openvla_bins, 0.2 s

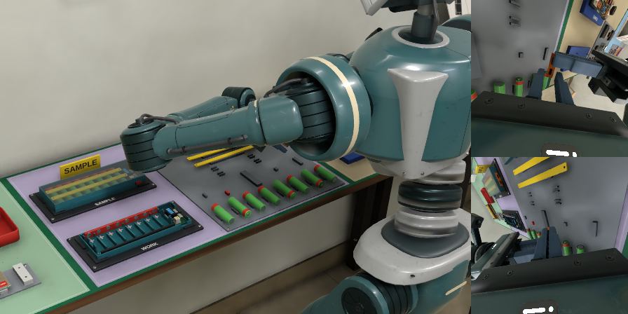R 110 -52 1750, -61 79 -1, 53 42 74, 2. L 117 -34 1720, 53 41 74, 60 -80 1, 21. Base. Camera 934, 5 -86 -52

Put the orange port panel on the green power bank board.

128 128 128 128 128 128 0 125 125 124 128 128 128 48 128 128 128
